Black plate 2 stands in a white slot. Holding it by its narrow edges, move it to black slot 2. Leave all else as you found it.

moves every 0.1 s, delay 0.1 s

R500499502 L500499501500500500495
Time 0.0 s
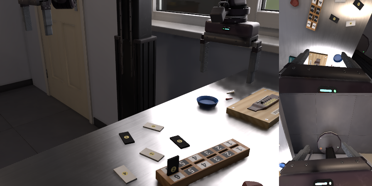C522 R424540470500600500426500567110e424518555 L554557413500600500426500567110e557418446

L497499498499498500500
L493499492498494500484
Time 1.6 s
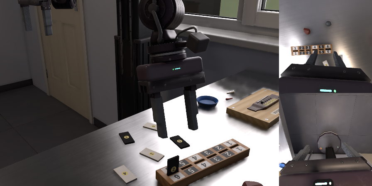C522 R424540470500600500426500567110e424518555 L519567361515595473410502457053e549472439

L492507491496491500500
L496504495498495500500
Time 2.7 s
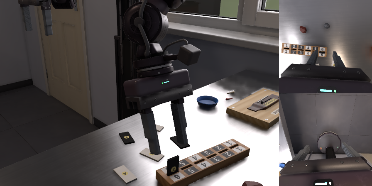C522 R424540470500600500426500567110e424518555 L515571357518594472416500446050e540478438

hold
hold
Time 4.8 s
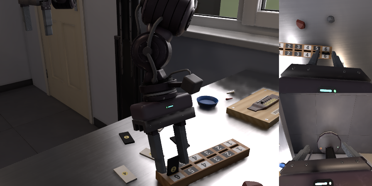C522 R424540470500600500426500567110e424518555 L518583360518594471415500447036e539483440

hold
hold
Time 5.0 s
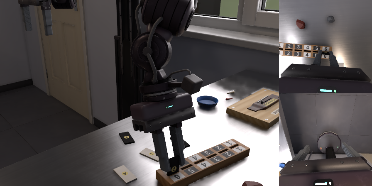C522 R424540470500600500426500567110e424518555 L518583360518594471415500447024e539483439

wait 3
L500495502
L500490502
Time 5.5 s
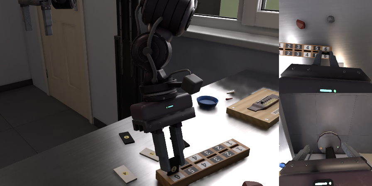C522 R424540470500600500426500567110e424518555 L518583360518594471415500447024e539483440

L501487502
L502486502
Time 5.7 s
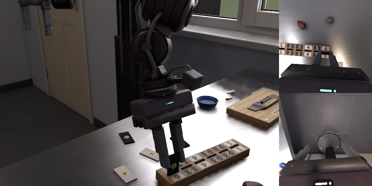C522 R424540470500600500426500567110e424518555 L518581360518594471415500447024e540482440

L507487505
L514490510
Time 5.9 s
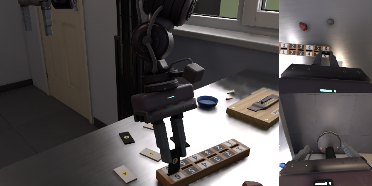C522 R424540470500600500426500567110e424518555 L518578360518594471415500447024e541481440

L527493518
L536495523e529475507
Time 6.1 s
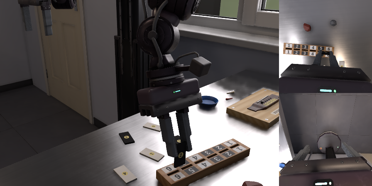C522 R424540470500600500426500567110e424518555 L522576363518594471415500447024e545479441

L540497525
L540499525
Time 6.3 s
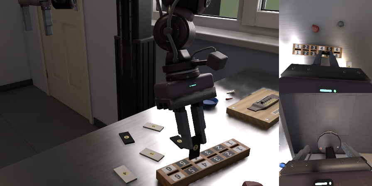C522 R424540470500600500426500567110e424518555 L531576368518594471415500447024e552473443

L534501522
L526501517
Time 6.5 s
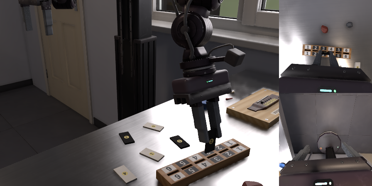C522 R424540470500600500426500567110e424518555 L540576373518594471415500447024e558465444

L518502512
L511503508
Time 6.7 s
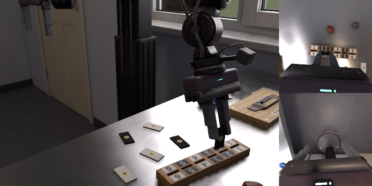C522 R424540470500600500426500567110e424518555 L545577377518594471415500447024e560459445

L506503505
L502501502
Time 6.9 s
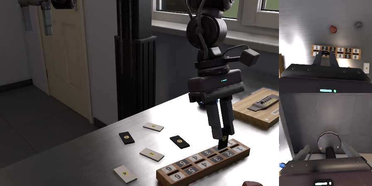C522 R424540470500600500426500567110e424518555 L546578378518594472415500447024e560459445

hold
hold
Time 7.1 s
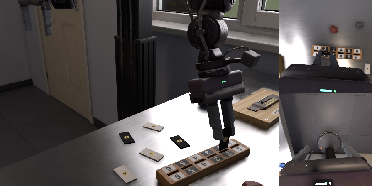C522 R424540470500600500426500567110e424518555 L547578378518594471415500447024e560459445

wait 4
L501499502
L501500502
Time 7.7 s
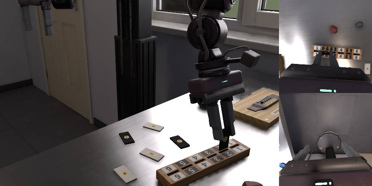C522 R424540470500600500426500567110e424518555 L547578378518594471415500447024e560459445

L501501502
L500503502
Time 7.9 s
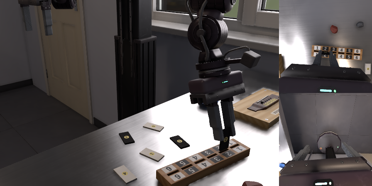C522 R424540470500600500426500567110e424518555 L547579378518594471415500447024e560459445

L500504502
L500505502
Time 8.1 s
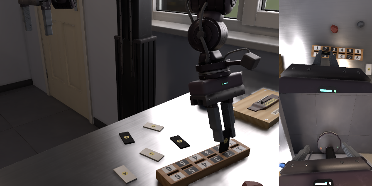C522 R424540470500600500426500567110e424518555 L547580378518594472415500447024e560461445

L500505502
L500504501
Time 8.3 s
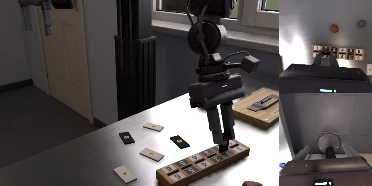C522 R424540470500600500426500567110e424518555 L547581378518594472415500447024e560461445

L500504501
L500504502
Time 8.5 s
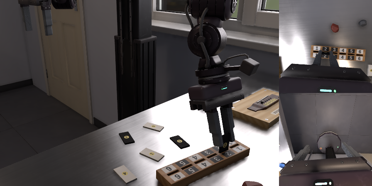C522 R424540470500600500426500567110e424518555 L547582378518594472415500447024e560463446

hold
hold
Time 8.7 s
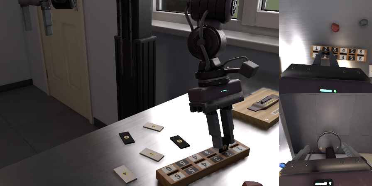C522 R424540470500600500426500567110e424518555 L547583378518594471415500447024e560464446

hold
L500499501500500500515
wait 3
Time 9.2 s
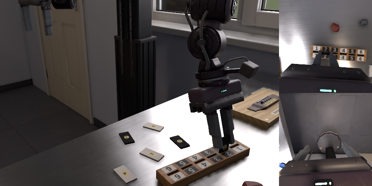C522 R424540470500600500426500567110e424518555 L547583378518594472415500447024e560464446

hold
hold
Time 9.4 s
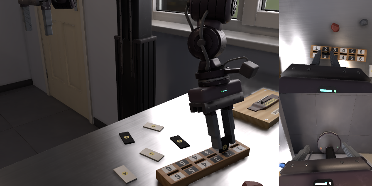C522 R424540470500600500426500567110e424518555 L547583378518594472415500447039e560464446

L500493502
L500484502
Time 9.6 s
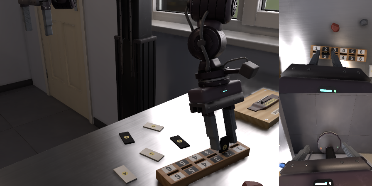C522 R424540470500600500426500567110e424518555 L547583378518594472415500447039e560464446

L500473501499500500540
L497463500499500500540
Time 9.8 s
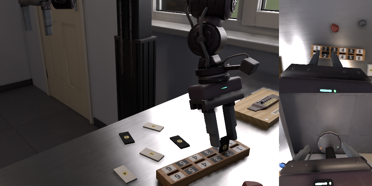C522 R424540470500600500426500567110e424518555 L547580378518594471415500447039e560461445

L491461496500500500540
L483466491500500500540
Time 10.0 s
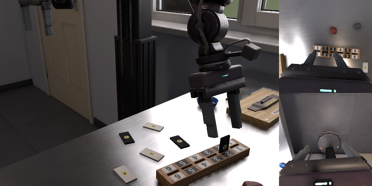C522 R424540470500600500426500567110e424518555 L546573378518594471415500447067e561453444

L480477489500500500531
L482487490
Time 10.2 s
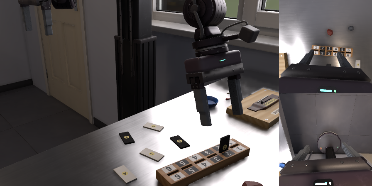C522 R424540470500600500426500567110e424518555 L542564375518594470415500447079e560450443

L488494494
L495497499
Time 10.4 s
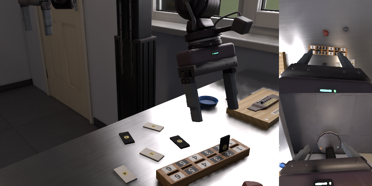C522 R424540470500600500426500567110e424518555 L538562372518594471415500447102e560453443

hold
hold
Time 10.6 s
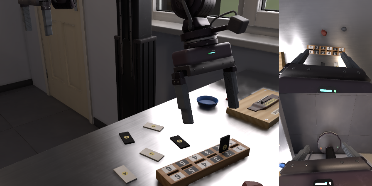C522 R424540470500600500426500567110e424518555 L537562372518594471415500447110e560453443

hold
hold
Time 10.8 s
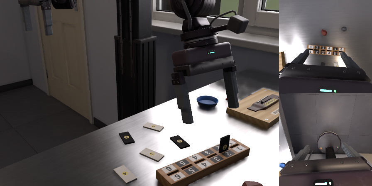C522 R424540470500600500426500567110e424518555 L537562372518594471415500447110e560453443

hold
hold
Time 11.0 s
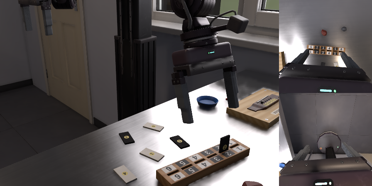C522 R424540470500600500426500567110e424518555 L537562372518594471415500447110e560453443

hold
hold
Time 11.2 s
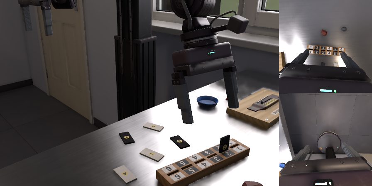C522 R424540470500600500426500567110e424518555 L537562372518594471415500447110e560453443

hold
hold
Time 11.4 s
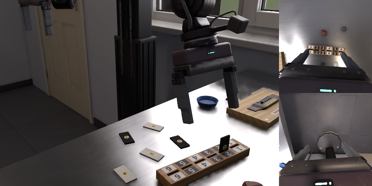C522 R424540470500600500426500567110e424518555 L537562372518594471415500447110e560453443

done
